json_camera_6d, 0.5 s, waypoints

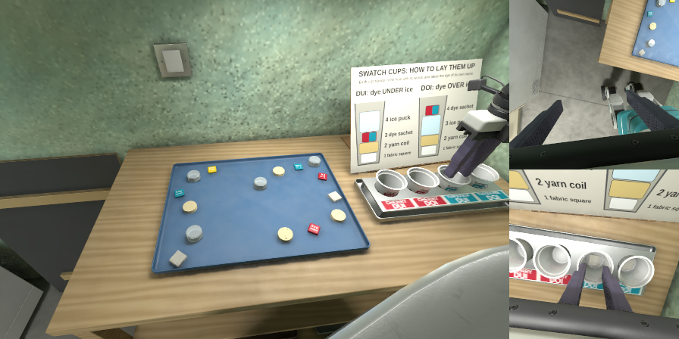R 525 4 594, 0 73 68, 99 -8 8, 32. L -373 30 64, 0 73 68, 88 -32 34, 128. Base. Head -28 43. Camera 492, 0 -73 -68
{"right": {"position": [0.525, 0.004, 0.594], "rotation": [-0.111, -0.676, 0.729, 0.994, -0.077, 0.079], "gripper": 0.032}, "left": {"position": [-0.373, 0.030, 0.064], "rotation": [-0.471, -0.603, 0.644, 0.882, -0.322, 0.344], "gripper": 0.128}, "base": [0.000, 0.000, 0.000], "head": [-0.489, 0.751]}

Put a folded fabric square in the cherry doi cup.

{"right": {"position": [0.509, -0.013, 0.572], "rotation": [-0.100, -0.677, 0.729, 0.995, -0.070, 0.071], "gripper": 0.032}, "left": {"position": [-0.373, 0.030, 0.065], "rotation": [-0.471, -0.603, 0.644, 0.882, -0.322, 0.344], "gripper": 0.128}, "base": [0.000, 0.000, 0.000], "head": [-0.476, 0.748]}
